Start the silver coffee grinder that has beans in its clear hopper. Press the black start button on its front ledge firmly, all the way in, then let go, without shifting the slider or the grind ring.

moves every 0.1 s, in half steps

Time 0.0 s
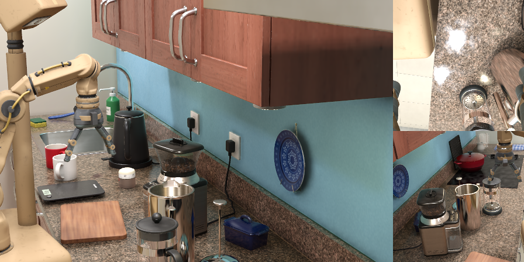C513 R430613666500600500584500555106t500437622i510562623m490562623e384577648

R500500497
Rt500506503i500497501m500497501
Rt500527508i500483506m500483506
Rt500555507i500465509m500465509
Rt500575493i500455506m500455506
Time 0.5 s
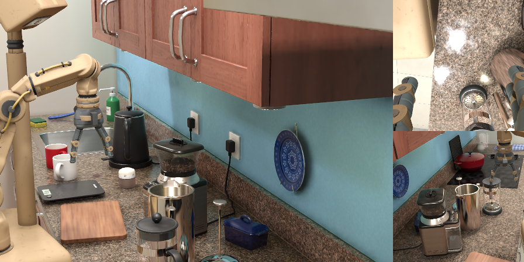C513 R430613666500600500584500555072t500461630i510548629m490548629e384577648

Rt500573478i500459502m500459502
Rt500548478i500474499m500474499
Rt500518489i500493499m500493499
Rt500507496i500491498m500491498
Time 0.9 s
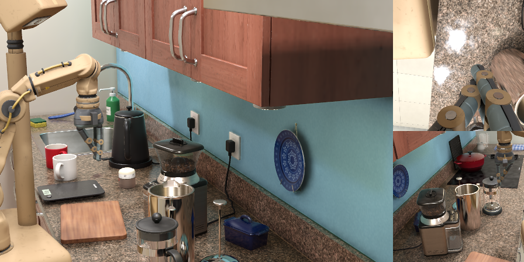C513 R430613666500600500584500555000t500518620i510519632m490519632e384577648

Rt500504497i500487492m500487492
Rt500493501i500486478m500486478
Rt500488500i500492464m500492464
Rt500484502i500497466m500497466
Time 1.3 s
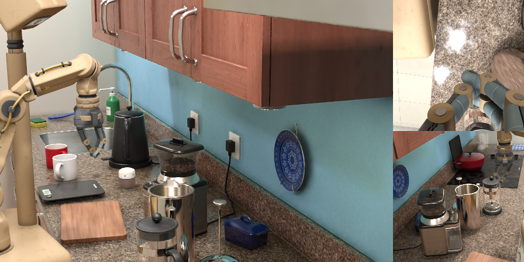C513 R430613666500600500584500555000t500516620i510509621m490509621e384577648

Rt500486503i500501480m500501480
Rt500483509i500498485m500498485
Rt500482511i500498489m500498489
Rt500483512i500498489m500498489
R503502500500492497500i500498490m500498490
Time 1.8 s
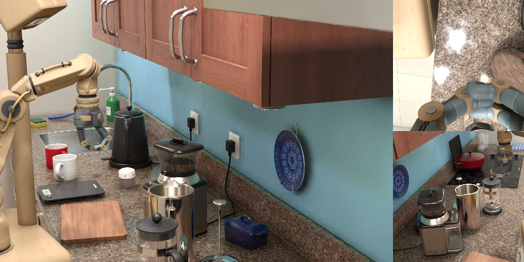C513 R430613666500600500584500555000t500523605i510513601m490513601e384577648

R508504503498482493500t500482514
R514506511496472492500i500498491m500498491
R521508518494466491500t500481515
R526512522496466489500t500481515
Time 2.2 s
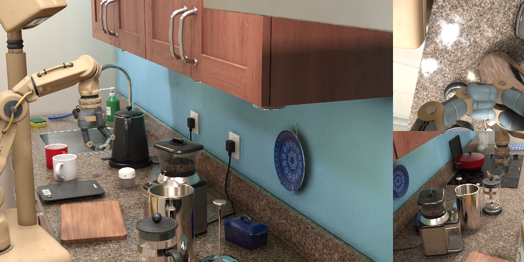C513 R433614669506600497571498570000t500523603i510513600m490513600e385578649

R529514524496466489500
R531516525494464488500i500498491m500498491
R531518528494464488500
R530518527496466489500t500480516i500499492m500499492
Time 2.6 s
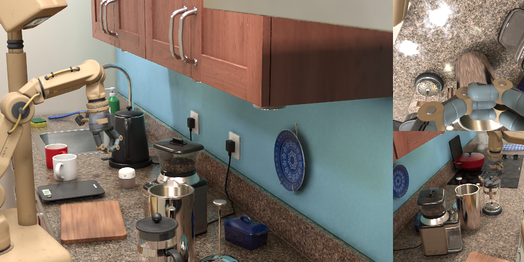C513 R439617675514599495553497585000t500523603i510514600m490514600e388579653

R531518525497466488500i500499492m500499492
R531518525497466488500
R530520527496466489500i500500493m500500493
R530520527496464489500t500490506i500499497m500499497
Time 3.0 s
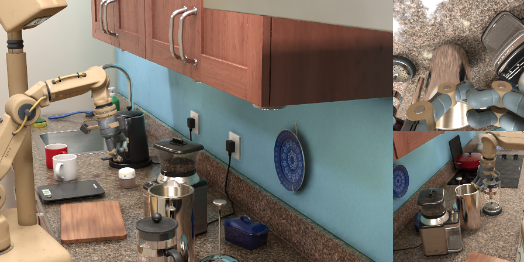C513 R447622682524597496526497597000t500505618i510513592m490513592e390581656

R529520524494464488500t500493505
R531520523494466488500i500498499m500498499
R531520523497466488500
R533520522496464489500t500500501i500498500m500498500
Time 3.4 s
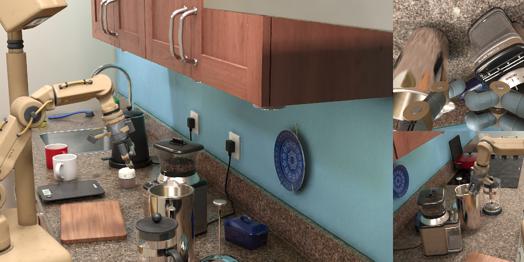C513 R454626687532595498503501600000t500499622i510512591m490512591e392583658

R533520522494464488500
R532520521496466489500
R530516517496466489500
R528514513497464488500
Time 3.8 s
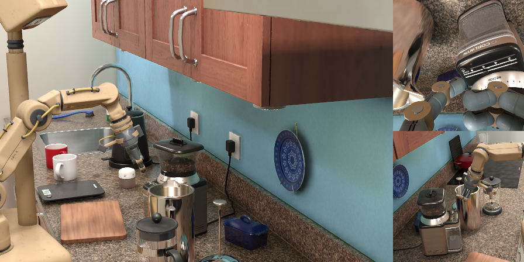C513 R461631693538592504476506597000t500499623i510510591m490510591e395586661

R524514511497464488500t500501500i500499500m500499500
R521510508496468489500
R518508506494474491500
R510504503498484493500
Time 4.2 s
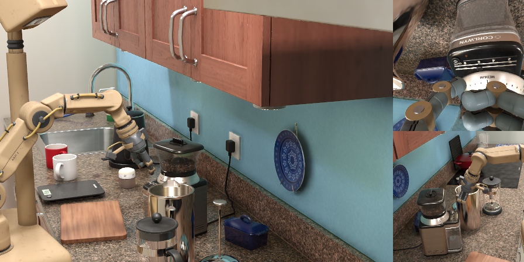C513 R467634696544589511451513586000t500500623i510509591m490509591e397587660

hold
R500500497500498500500
hold
hold
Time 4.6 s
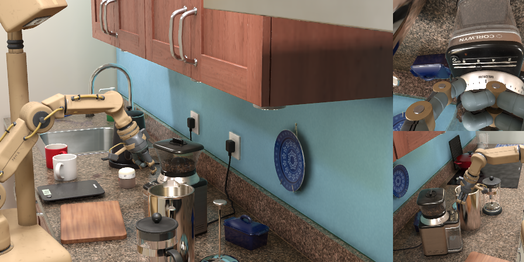C513 R468634697545588512449514585000t500500623i510509591m490509591e397587660

hold
hold
R499498494
R498498493
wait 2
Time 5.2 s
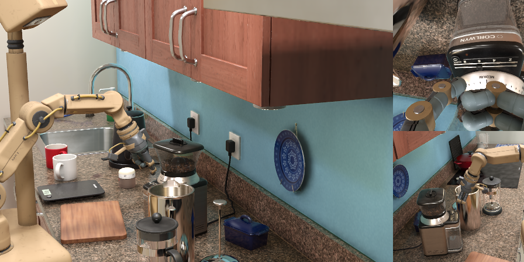C513 R468634696545588512449514585000t500500623i510509591m490509591e397587660

R501502496
R511510496
R522518497
R526526499501500498500
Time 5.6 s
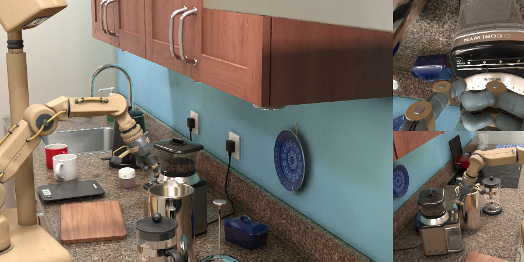C513 R471637696545588512449514585000t500500623i510509591m490509591e399589661

R521530498
R511530498
R505526496
R502522497
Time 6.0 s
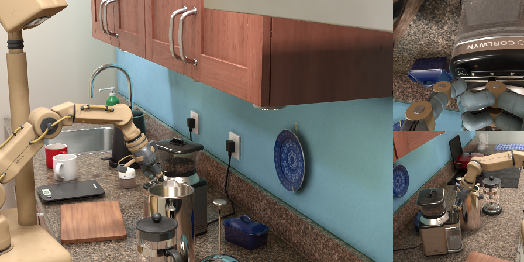C513 R474643696545588513449514585000t500500623i510509591m490509591e402591662

R500518497
R498516496
R498516496
R498514496
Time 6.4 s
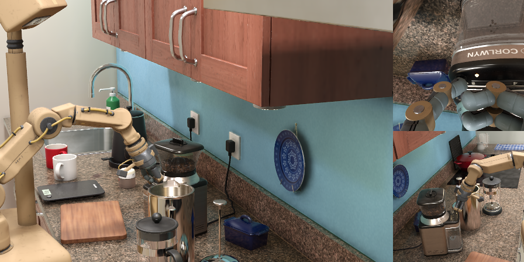C513 R474645696546588513449514585000t500501622i510509591m490509591e402591662

Rt500499500
Rt500498501
hold
hold
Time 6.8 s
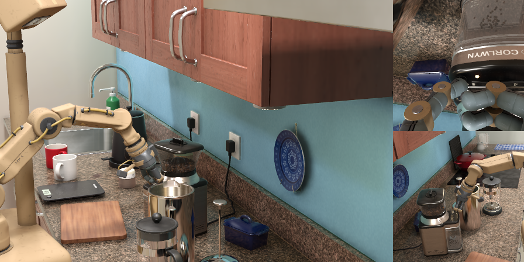C513 R474646696546588513449514585000t500501621i510509591m490509591e402591662

R498514499t500498502
R498518499t500497502
hold
Rt500497503
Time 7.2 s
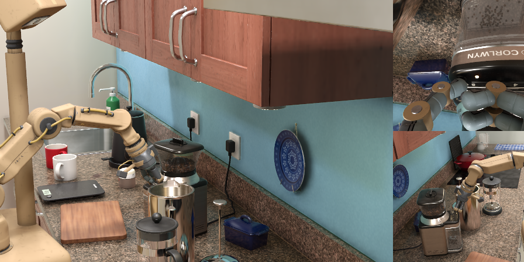C513 R474646696547588513449514585000t500501620i510509591m490509591e402591662

hold
hold
R498504499t500497504
R497490498
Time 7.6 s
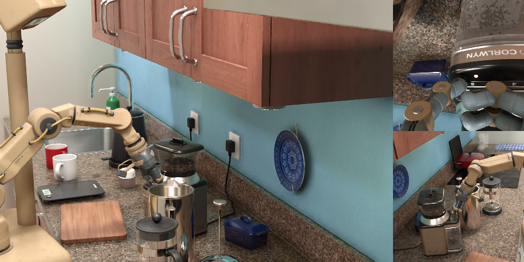C513 R474645697546588513449514585000t500501622i510509591m490509591e402591662

R491468496t500497503
R482448491
R468446486t500500499
R459452485t500502498
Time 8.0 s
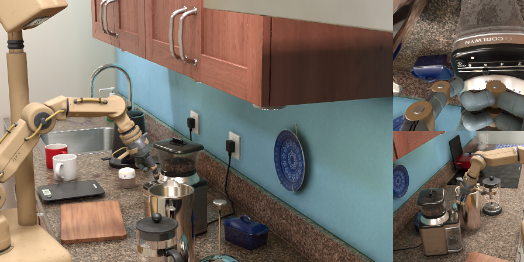C513 R469635695546588513449514585000t500498624i510509591m490509591e398587660

R456460485
R455466484
R459472485
R467480488
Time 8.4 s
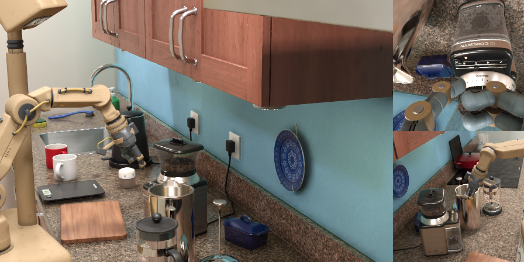C513 R460628693546588513449514585000t500500622i510509591m490509591e390581656

R482490491
hold
hold
hold
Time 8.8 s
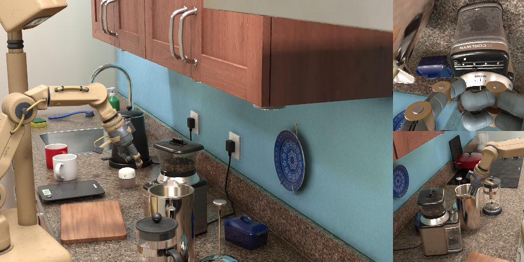C513 R458627692546588513449514585000t500500622i510509591m490509591e388580655

hold
hold
Rt500496502i500501505m500501505
Rt500480506i500510520m500510520
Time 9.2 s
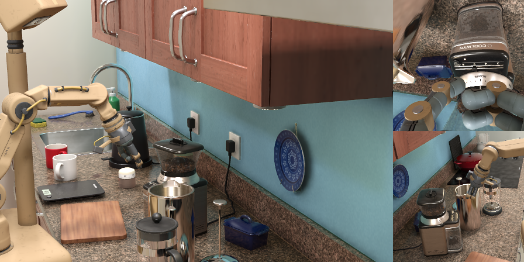C513 R458627692545588513449514585000t500498624i510510594m490510594e388580655

Rt500462506i500531532m500531532
Rt500451500i500545526m500545526
Rt500456495i500540513m500540513
Rt500470493
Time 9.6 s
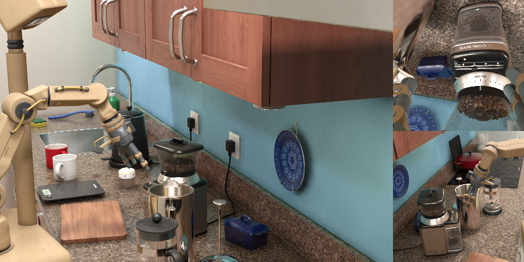C513 R458627692545588513449514585095t500446626i510555625m490555625e388580655

Rt500485495i500512498m500512498
hold
hold
hold
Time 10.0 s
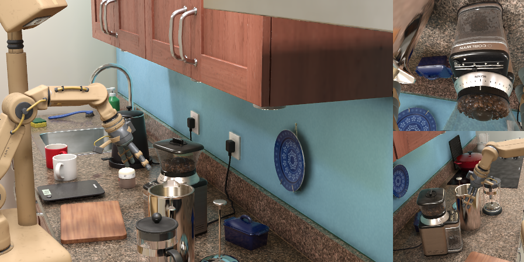C513 R458628692545588513449514585106t500437622i510562623m490562623e388580655

hold
hold
hold
hold
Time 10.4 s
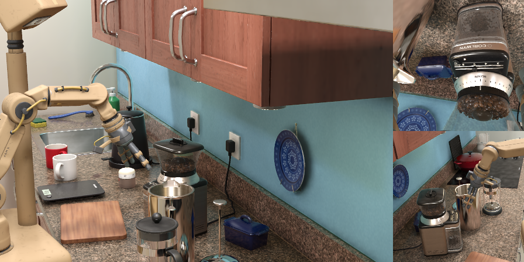C513 R458628692545588513449514585106t500436622i510562623m490562623e388580655

hold
hold
hold
hold
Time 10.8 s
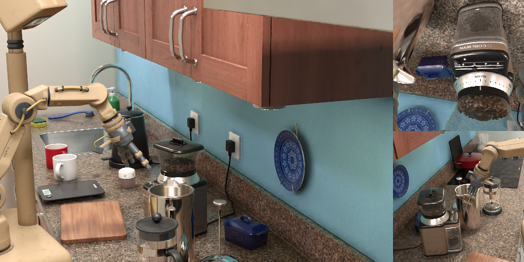C513 R458628692545588513449514585106t500436622i510562623m490562623e388580655

hold
hold
hold
hold
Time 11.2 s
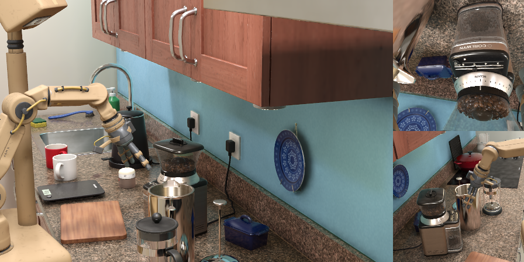C513 R458628692545588513449514585106t500436622i510562623m490562623e388580655

done
